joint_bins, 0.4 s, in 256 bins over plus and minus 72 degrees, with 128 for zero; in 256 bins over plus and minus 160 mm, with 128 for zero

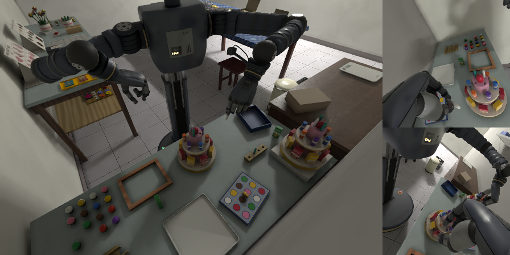R joints 75 72 -56 115 125 -88 -52, 380 -249 355, 0 0 -100, -18 98 0, 7, tips 15 31 125, 15 62 126, 6 44 74, -9 40 66, -21 39 60. L joints 92 44 -89 106 94 -52 15, 510 57 294, -14 -14 -98, -63 78 -2, 0, tips 15 -38 124, 16 -57 126, 7 -43 69, -10 -41 61, -22 -40 55. Torso joints 760. Base. Camera 936 -235 740, -66 21 -73, 35 94 -5

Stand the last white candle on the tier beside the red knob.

128 128 128 128 128 128 129 18 128 128 128 128 128 128 128 128 128 128 128 128 128 128 128 127 109 124 133 97 131 178 0 128 128 128 128 128 128 128 128 128 128 128 128 128 128 128 128 128 128 128
